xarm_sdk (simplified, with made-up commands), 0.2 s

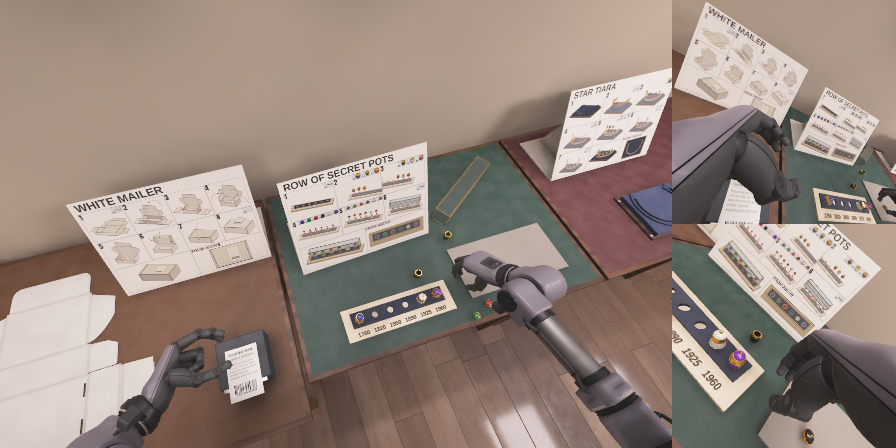R 392 -443 65, 1 1 -100, 96 26 1, 27, tips 15 26 124, 22 68 125, 5 68 125, -11 40 66, -27 38 59. L 369 171 236, 8 -90 -43, -96 -19 22, 48, tips 15 -16 124, 23 -78 126, 5 -78 125, -11 -40 66, -27 -38 59. Base. Head -17 60. Camera 223 -20 877, 47 -15 -87, -30 -96 0
right.set_servo_cartesian([392.3, -442.8, 65.5, 179.5, -0.6, 105.2])
right.set_gripper_position(243)
right.move_thumb(15.1, 25.6, 124.4)
right.move_index(22.3, 67.7, 124.9)
right.move_middle(5.0, 68.4, 125.2)
right.move_ring(-11.3, 39.8, 65.7)
right.move_little(-27.1, 37.9, 59.3)
left.set_servo_cartesian([369.1, 170.7, 236.2, 152.5, -61.0, -54.1])
left.set_gripper_position(423)
left.move_thumb(14.8, -15.5, 123.9)
left.move_index(23.3, -78.2, 125.5)
left.move_middle(5.0, -78.4, 125.1)
left.move_ring(-11.3, -40.2, 66.0)
left.move_little(-27.1, -37.7, 59.1)
base.move(0.0, 0.0, 0.0)
head.move(-17.2, 60.2)

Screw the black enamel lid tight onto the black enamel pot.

right.set_servo_cartesian([394.5, -494.1, 61.3, 179.8, -0.2, 105.2])
right.set_gripper_position(242)
right.move_thumb(15.1, 25.8, 124.4)
right.move_index(22.3, 68.4, 124.9)
right.move_middle(5.0, 68.6, 125.2)
right.move_ring(-11.4, 39.8, 65.3)
right.move_little(-27.4, 37.9, 58.8)
left.set_servo_cartesian([369.2, 170.2, 236.2, 152.5, -61.0, -54.1])
left.move_thumb(14.9, -15.9, 123.9)
left.move_index(23.5, -77.7, 125.5)
left.move_middle(5.0, -78.0, 125.1)
left.move_ring(-11.3, -40.2, 66.1)
left.move_little(-27.5, -38.2, 59.1)
base.move(0.0, -0.1, 0.0)
